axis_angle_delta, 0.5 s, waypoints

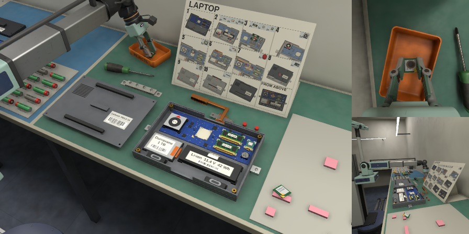R 836 -212 22, -1 -42 -91, -100 1 0, 26. Base. Camera -59 -847 820, 58 35 -74, 46 -88 -6

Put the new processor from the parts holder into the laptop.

position: -0.3 -0.2 1.5; rotation: 0.24 0.04 -0.97 0.5; gripper: 4.1
base: 0.0 -0.1 0.0
